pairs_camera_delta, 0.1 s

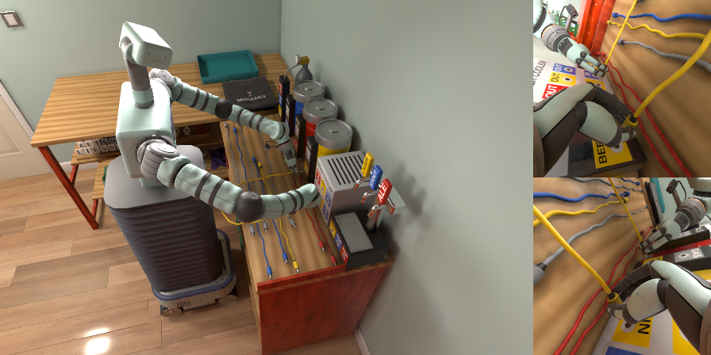R 174 107 1365, 33 59 73, -23 -70 67, 11, tips 12 27 104, 20 50 105, 6 50 105. L 129 -27 1488, 36 58 74, -25 -70 67, 10, tips 12 -26 104, 20 -49 105, 6 -49 105. Base. Camera 1114, -1 -69 -72

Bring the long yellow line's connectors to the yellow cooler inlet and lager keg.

R: position x=+13 y=-2 z=+2 rotation rx=-0.2 ry=+0.6 rz=+0.8 grip=-11 thumb thumb_x=+2 thumb_y=+20 thumb_z=-7 index index_x=-2 index_y=-10 index_z=-3 middle middle_x=-1 middle_y=-9 middle_z=-4 | L: position x=+14 y=-1 z=+1 rotation rx=-0.1 ry=-0.8 rz=-1.4 grip=-10 thumb thumb_x=+3 thumb_y=-17 thumb_z=-5 index index_x=-2 index_y=+10 index_z=-4 middle middle_x=-1 middle_y=+6 middle_z=-2 | base forward=+0 left=+0 turn_left=+0.0
